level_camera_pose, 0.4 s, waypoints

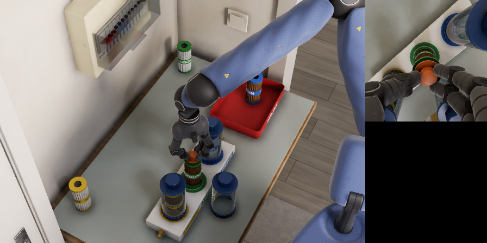R 9 1413 1031, 4 100 2, 95 -4 29, 14, tips 0 -18 176, 15 21 177, -15 17 177. Camera 2472, -1 77 63, 100 1 0
R502853508504600502595496529014t500500500i500500500m500500500

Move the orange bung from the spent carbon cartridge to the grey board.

R502847507504600502595496529000t500525488i500481493m500482492
